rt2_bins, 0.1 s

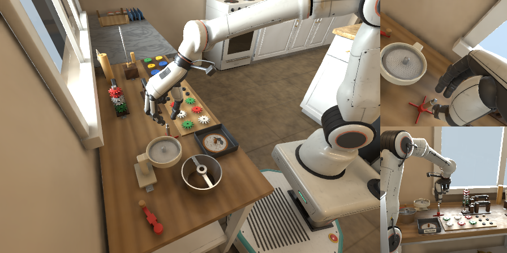R 613 -202 968, 0 0 -100, 98 21 0, 24, tips 21 44 177, 34 89 178, 9 90 178, -14 57 94, -30 56 85. Camera 623 316 1414, -13 -71 -70, -98 19 -1

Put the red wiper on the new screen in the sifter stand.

0 129 129 124 128 128 128 209 128 128 128 128 128 128 128 128 128 128 128 128 128 128 128
